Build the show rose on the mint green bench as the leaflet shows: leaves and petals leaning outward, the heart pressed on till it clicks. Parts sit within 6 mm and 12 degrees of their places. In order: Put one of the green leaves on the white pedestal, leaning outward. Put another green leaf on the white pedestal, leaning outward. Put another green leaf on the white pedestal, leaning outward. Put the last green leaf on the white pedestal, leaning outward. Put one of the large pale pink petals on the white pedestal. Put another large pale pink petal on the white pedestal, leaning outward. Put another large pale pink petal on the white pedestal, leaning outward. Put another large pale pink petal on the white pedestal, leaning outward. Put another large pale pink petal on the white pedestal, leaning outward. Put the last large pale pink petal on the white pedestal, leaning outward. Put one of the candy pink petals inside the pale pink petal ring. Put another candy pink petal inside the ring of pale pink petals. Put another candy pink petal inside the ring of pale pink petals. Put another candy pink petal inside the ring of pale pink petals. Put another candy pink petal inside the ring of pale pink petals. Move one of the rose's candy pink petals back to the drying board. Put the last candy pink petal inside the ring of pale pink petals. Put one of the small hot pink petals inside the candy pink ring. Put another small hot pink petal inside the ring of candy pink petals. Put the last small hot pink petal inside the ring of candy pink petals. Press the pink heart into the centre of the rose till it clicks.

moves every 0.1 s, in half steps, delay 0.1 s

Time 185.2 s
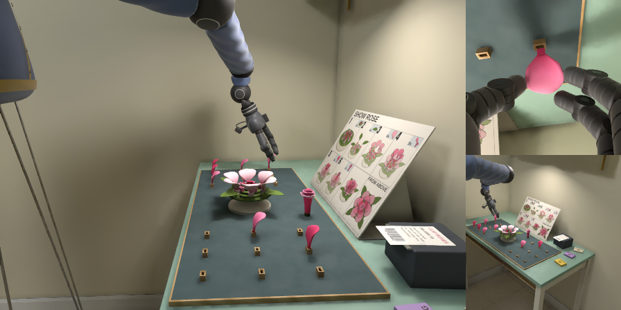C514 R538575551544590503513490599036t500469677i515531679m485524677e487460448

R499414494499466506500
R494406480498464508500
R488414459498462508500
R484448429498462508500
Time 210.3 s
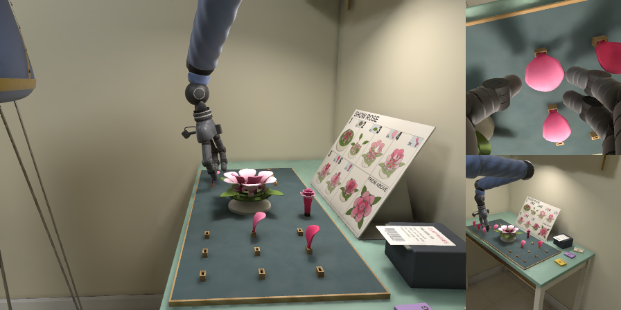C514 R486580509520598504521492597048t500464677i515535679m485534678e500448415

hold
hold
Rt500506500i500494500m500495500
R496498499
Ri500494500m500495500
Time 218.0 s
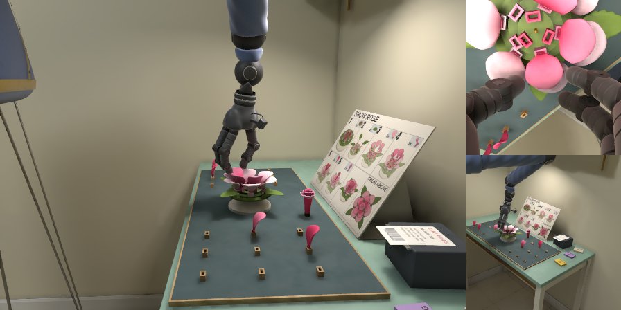C514 R502564473485598511423495436042t500467676i515533679m485529677e502417375

R508470539500576502500e501520486
R511482545500592502500e502532490
R512492550502594500500m500501500e502538498
R508500549502594500500e503544505
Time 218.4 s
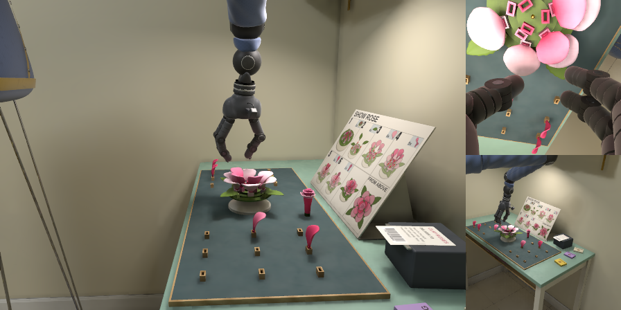C514 R505557481491598517402495480044t500466676i515533679m485531678e502419373

R510496549502594500500e504538517
R508498547502590500500
R510496549502590500500e504532540
R510502549500592500500e505534554
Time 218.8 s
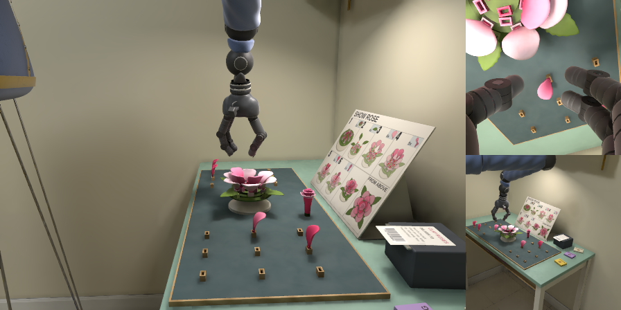C514 R508557491503598520412493547044t500466676i515533679m485532678e503426376

R512498550500592498500e504530560
R510498549502592498500e499530571
R510498547500592498500e498528575
R510516547500588498500e496536585
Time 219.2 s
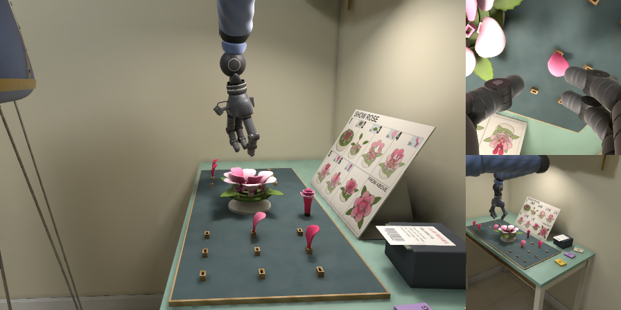C514 R511558501515598515462492592044t500466676i515533679m485532678e504433389

R508538547500582498500e491546590
R506554532500560498500
R503554515500528498500
R498546502
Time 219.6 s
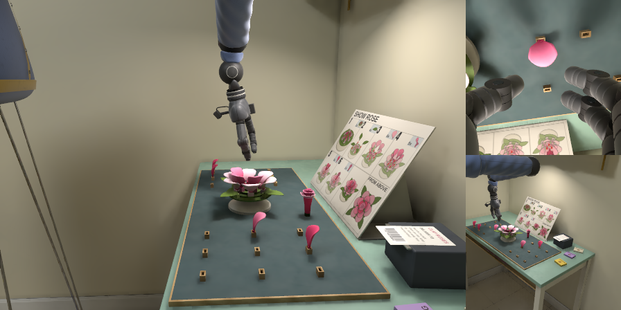C514 R514565510520598505519492598044t500466676i515533679m485532678e502441406

R496526499500500498500
R496508499
hold
hold
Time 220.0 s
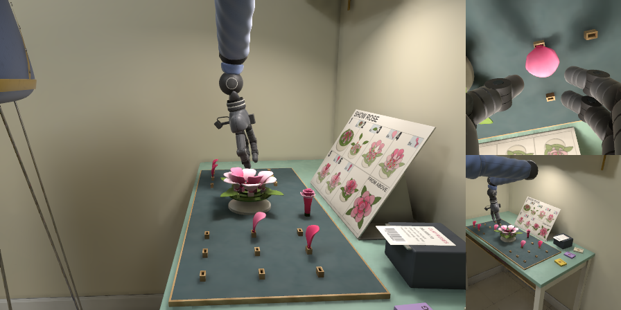C514 R514572510521598504522491597044t500466676i515533679m485532678e501446408

R498506502t500498500i500502499m500502500
R498514502
R498522502500500502500t500498500
R498526502
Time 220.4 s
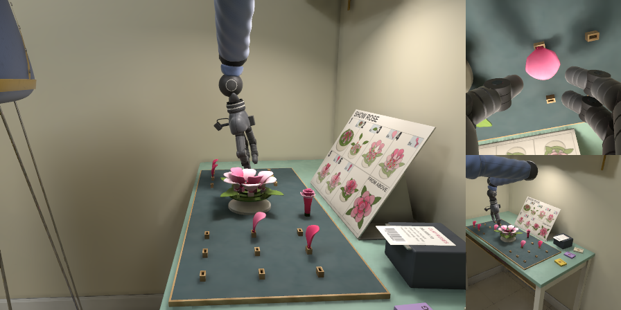C514 R514574510521598504521491597046t500465677i515534678m485533678e501448408

R498526502
R498518502
R498510500
R498504500
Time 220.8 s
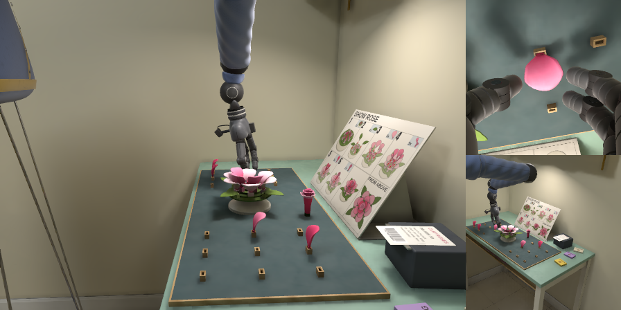C514 R514579510520598504522492597048t500464677i515535678m485534678e501451409

hold
R498498502
R498498502
hold
Rt500504500i500497500m500497500
Rt500505500i500496500m500496500
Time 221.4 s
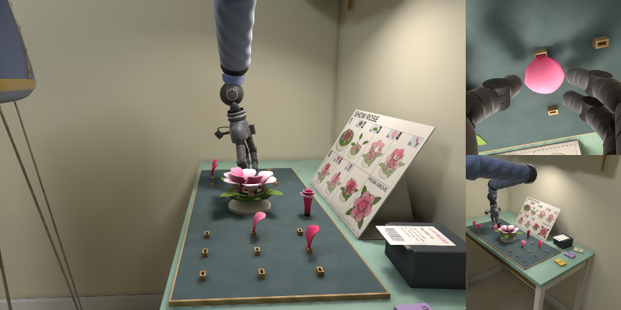C514 R514580510520598504522492597048t500464677i515535678m485534678e501452408

R498496500t500505500
Rt500505500i500496500m500496500
Rt500499500i500501500m500496500
Rt500502499i500499500m500500501
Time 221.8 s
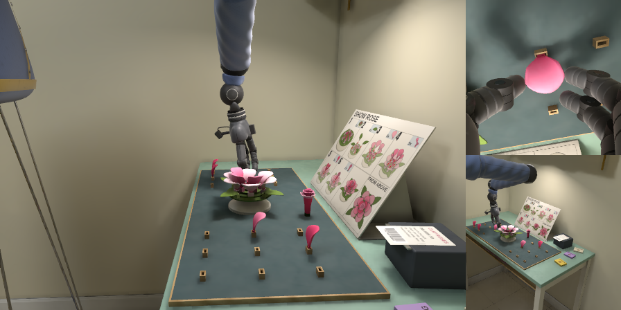C514 R514580510520598504522492597041t500469677i515533678m485530678e501452408

Rt500504498i500496499m500499499
Rt500508498i500494499m500497499
Ri500493498
Rt500507499
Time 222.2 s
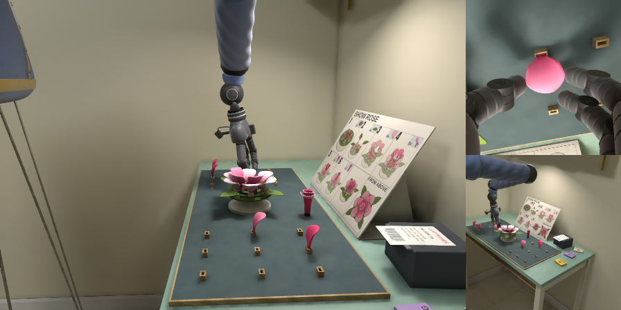C514 R514580510520598504522492597038t500470676i515533678m485528677e501452408

Ri500491499m500498500
hold
Ri500490498m500498499
Rt500507499m500498500
hold
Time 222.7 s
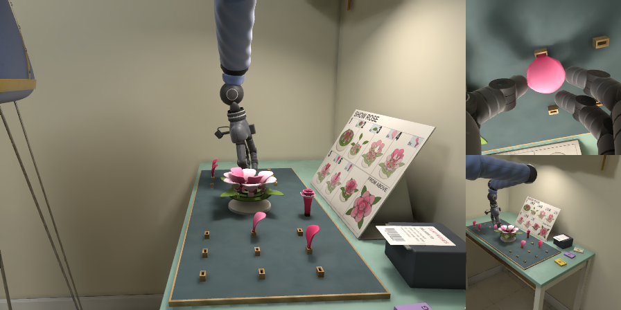C514 R514580510520598504522492597035t500471676i515533679m485524677e501452408

R496498501
R492496500502500492500e501498496
R490492500505502487500e502496492
R490486498504502489500e501494494
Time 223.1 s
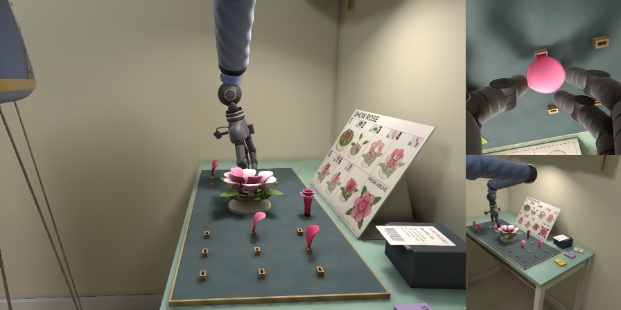C514 R513580509524597505521490597035t500471677i515533678m485523677e501452408

R494480499e503488497
R498468502500490500500e504480491
R500456502500478502500
R500444500500470502500
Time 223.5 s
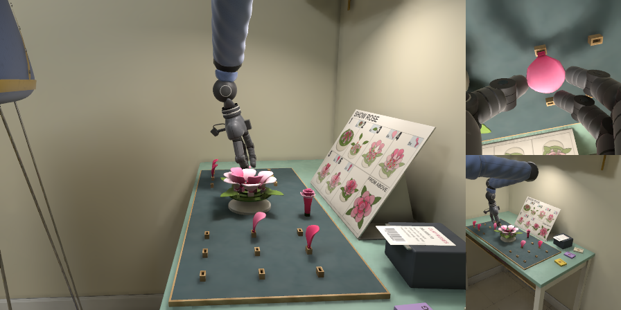C514 R513575509526596507517488598034t500471677i515533678m485523677e501448406

R498440498500464502500
R498436500500464502500
R498434500497464503500e506452471
R498436498497464503500e506450471
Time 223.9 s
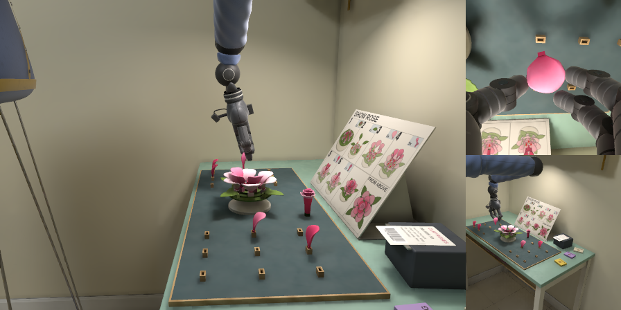C514 R513562509523596513491488599034t500471677i515533678m485523677e503439399

R500438492500464502500e505456466
R501450474500466502500
R505462458499464504500
R506482444497464503500
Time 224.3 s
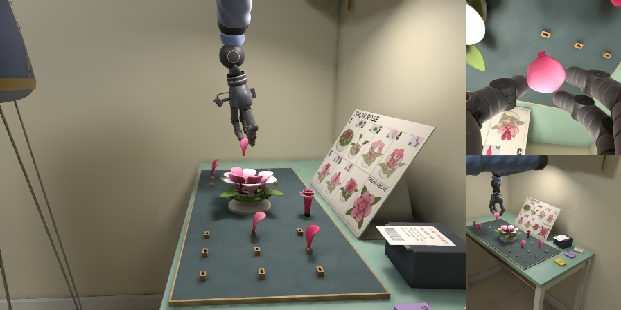C514 R513550505517597518465489593034t500472677i515533678m485523677e504429391

R509492440498464502500
R507496440500464502500e496490434
R505498440498466502500e494490440
R505498440498464502500e493490437
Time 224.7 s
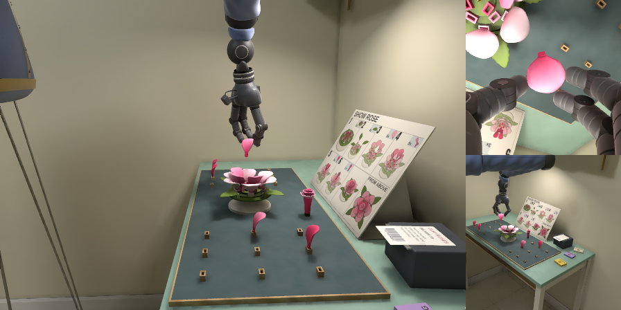C514 R515549492511597520442489581034t500472677i515533678m485523677e503425377

R505500440497464503500e492492441
R505500446498466502500e492492449
R505502456498466502500e494494462
R502506472498470502500e497496485
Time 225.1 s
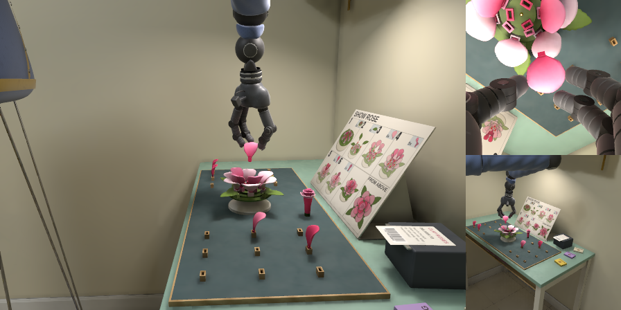C514 R516549480504598521423490562034t500472677i515533678m485523677e502423364

R500508490498478502500e500502500
R498504500498488500500
hold
R498496502500500500500
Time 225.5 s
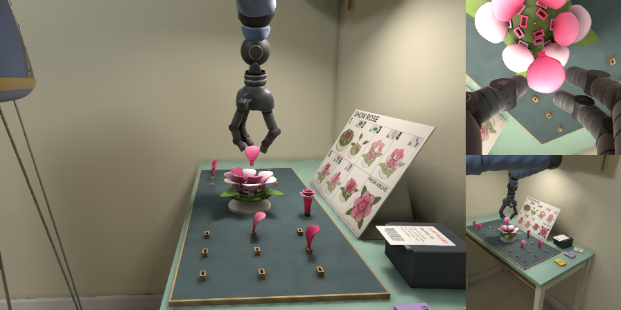C514 R517551477501598520415490551034t500472677i515533678m485523677e501422363

hold
hold
R496506501
R496518501
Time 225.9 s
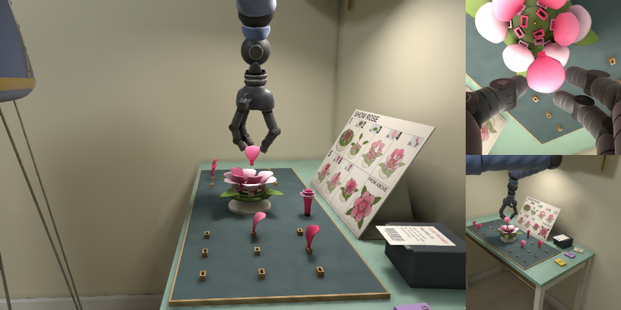C514 R517551477501598520415490551034t500472677i515533678m485523677e501422362

R498534502
R498542502
R498540502
R496528499
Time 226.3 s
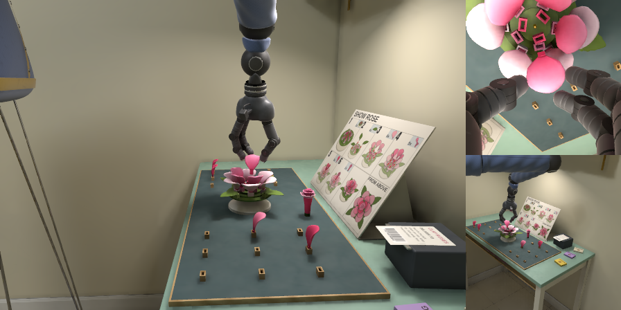C514 R516559477500598520415490551034t500472677i515533678m485523677e502427364

R496518501
R498514502
R498514502498500498500
R498512500e501506506
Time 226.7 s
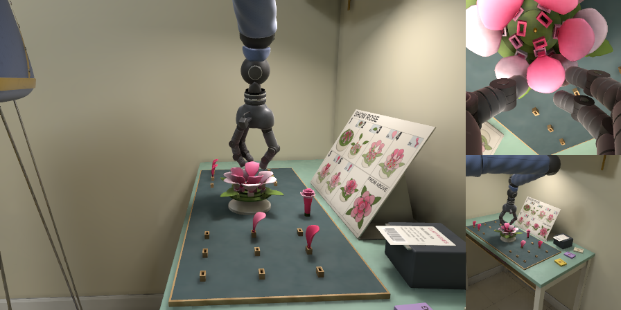C514 R516564477501598520415490551034t500472677i515533678m485523677e502430364

R498508500502500498500e501506496
R498504500504500499500
hold
hold
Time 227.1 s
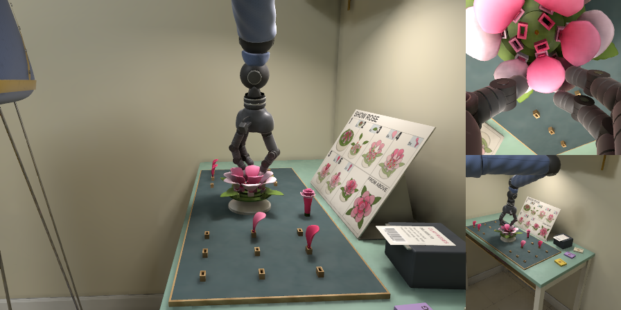C514 R516566477502598521415490551034t500472677i515533678m485523677e502431364

hold
hold
hold
R496498501t500503499i500494499
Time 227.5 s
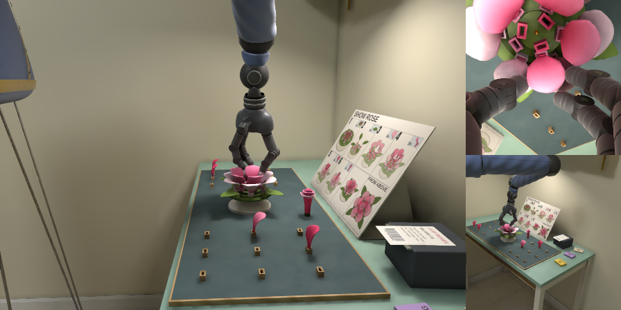C514 R516566477502598521415490551034t500472677i515533678m485523677e502431364

Rt500501500i500499500
Rt500498500i500502500m500502500
Rt500497500i500503500m500503500
R495498503t500496500i500503500m500504500
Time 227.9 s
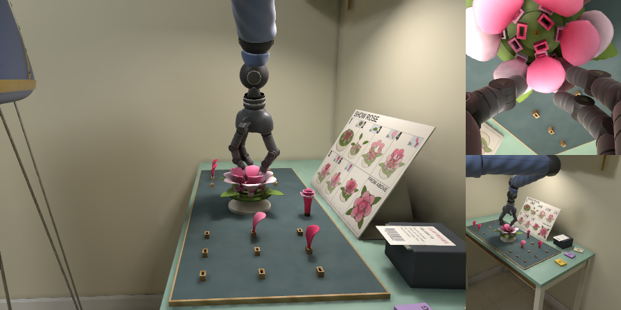C514 R516566477502598521415490551037t500470677i515535679m485524677e502431364

R495496503
R498492502t500498500i500500499m500505501
R498486500i500497500m500505501
R498476500500502500500i500496500
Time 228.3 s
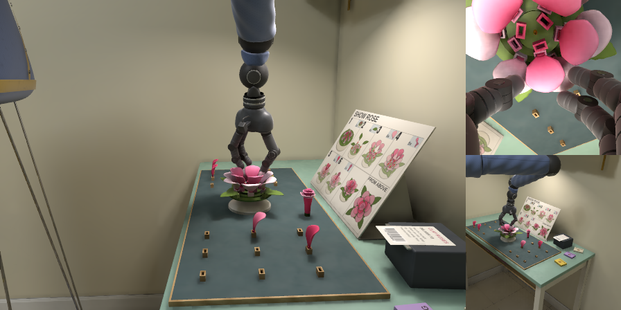C514 R516565477502598521415490551044t500467677i515536678m485528677e502431364

R497466493500506500500
R497464467500522500500m500502500
R498466434498542500500
R496478403498558500500
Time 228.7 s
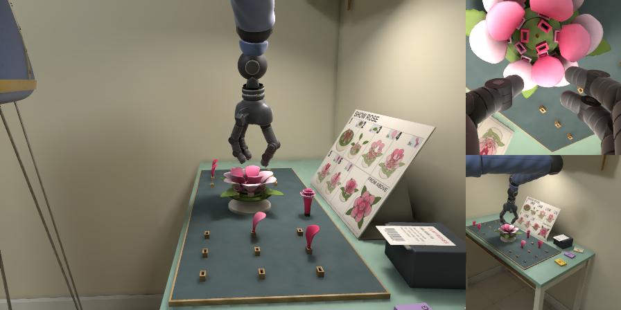C514 R516559472504598521421490561044t500466677i515533678m485532678e501429359

R498490385498570500500e473500406
R497498381498576500500e472500412
R497498379496578499500
R497500381496576499500e468506422
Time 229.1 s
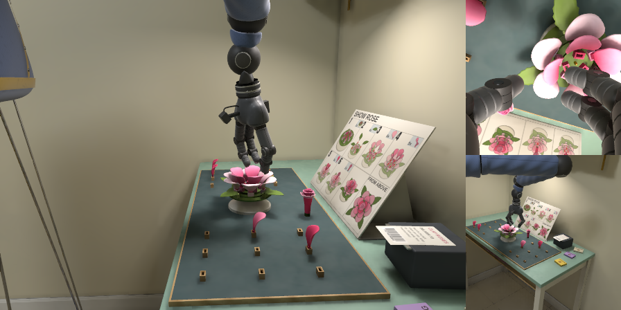C514 R516557447514598515463491592044t500466677i515533678m485532678e495428339

R498502385496572499500e468506430
R498524402496564499500e476518448
R497550426498548502500e483532466
R499560459498528502500e494534489
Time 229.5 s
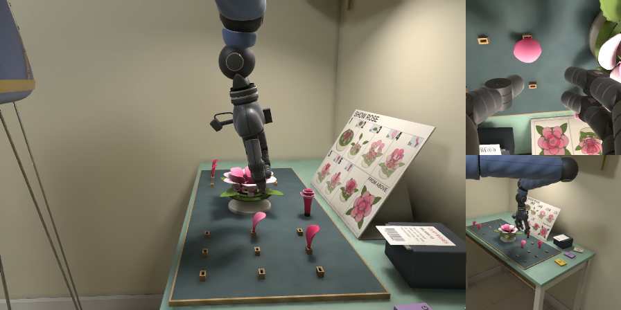C514 R516561424520598505512492599044t500466677i515533678m485532678e488430324

R499556487e502532500
R497532503
R496516501
hold
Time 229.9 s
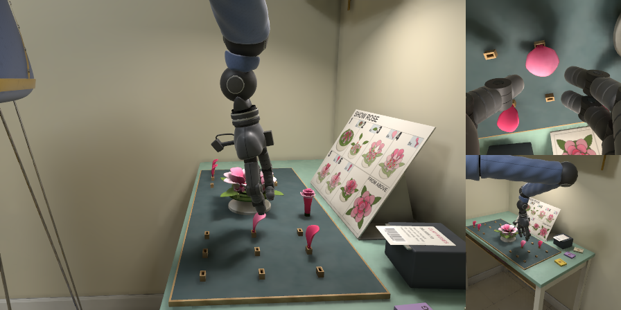C514 R516572420519598503520493598044t500466677i515533678m485532678e488436323

hold
R498496502
hold
hold
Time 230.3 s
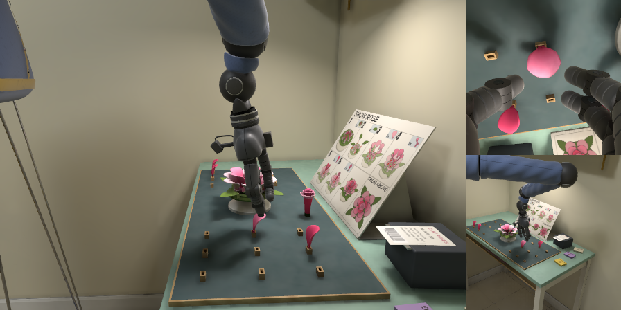C514 R516572420519598503519493598044t500466677i515533678m485532678e488436323

hold
hold
R498496502
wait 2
R498504502t500498499i500501499m500502500
R498512502
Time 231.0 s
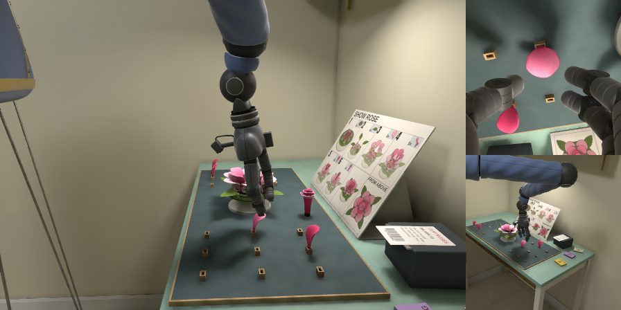C514 R516572420519598503519493598044t500466677i515533678m485532678e488436323

R498520502t500498500i500501500
R498526502500500502500
R498526502
R500518502
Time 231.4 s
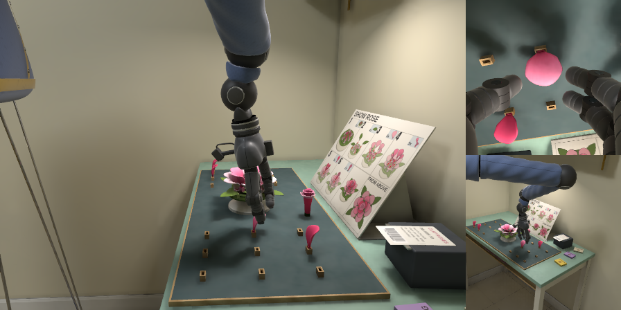C514 R516577420518598503520494598048t500464677i515534678m485534678e488439324

R498508502
R496504501
hold
hold
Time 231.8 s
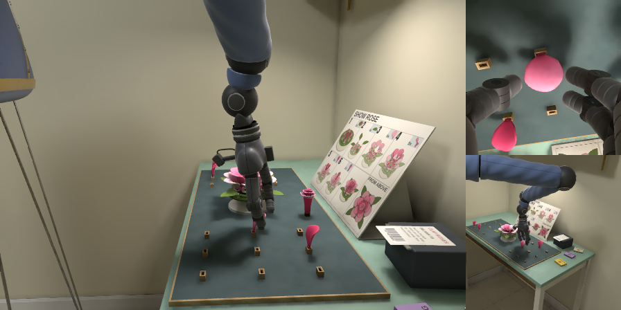C514 R516580420518598503520494598048t500464677i515534678m485534678e488441325

hold
Rt500505500i500495500m500495500
hold
Rt500505500i500495500
Rt500501500i500499500m500495500
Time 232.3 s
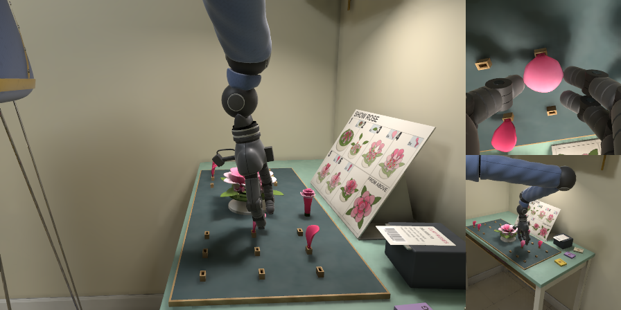C514 R516580420518598503520494598041t500467677i515531679m485530678e488441325

Rt500503499i500497499m500499500
Rt500505498i500495498m500498499
Rt500508498i500493498m500497499
Rt500508498i500492498
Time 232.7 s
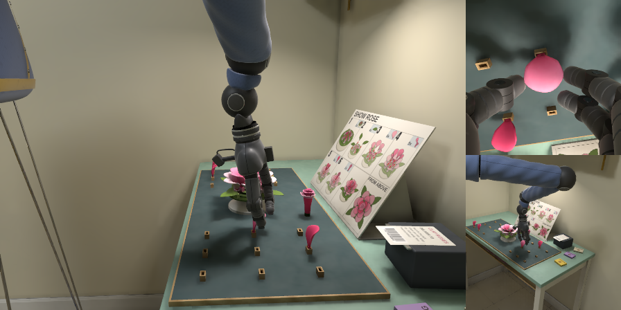C514 R516580420518598503520494598039t500469676i515531678m485527677e488441325

Rm500497499
Rt500507498i500491498
hold
Rm500499500
hold
R496496501499500496500
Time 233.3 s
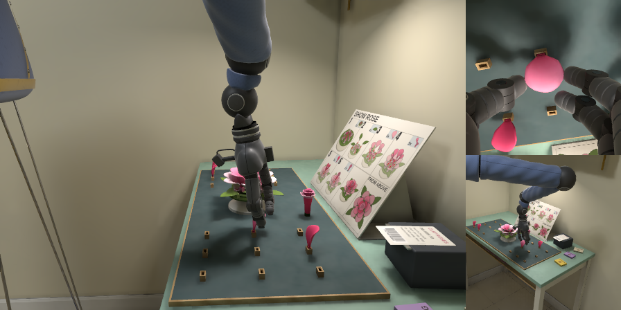C514 R516580420518598503520494598036t500470676i515531678m485524676e488441325

R494494501500502492500
R492488500500502492500
R494480501e499488494
R498470502
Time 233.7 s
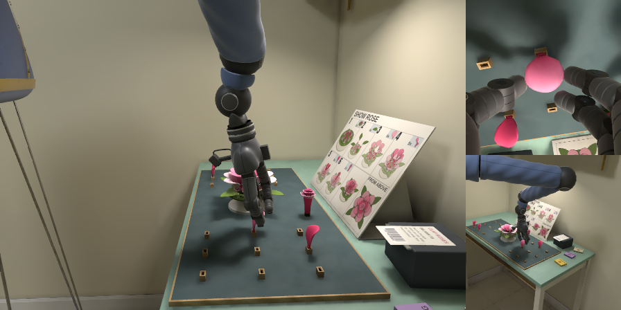C514 R516578420523597502520493598036t500470676i515532678m485524676e488441324

R498458502500500502500
R500438502
R500416502499500504500e495456485
R498400508499500506500e497446493
